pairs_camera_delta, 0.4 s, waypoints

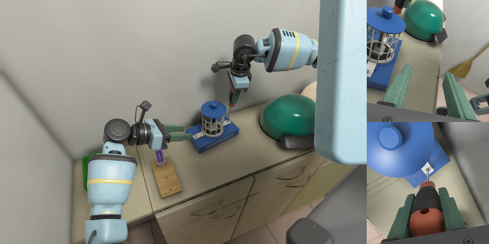R 200 -99 785, 3 64 77, -7 -77 64, 31. L 2 34 635, 90 0 44, 40 43 -81, 44. Base. Camera 690, -6 -71 -71

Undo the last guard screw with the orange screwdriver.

R: position x=+1 y=+2 z=+2 rotation rx=+0.7 ry=+19.9 rz=+24.1 grip=-31 | L: position x=+0 y=+0 z=+0 rotation rx=+0.1 ry=+0.0 rz=-0.1 | base forward=+0 left=+0 turn_left=+0.0
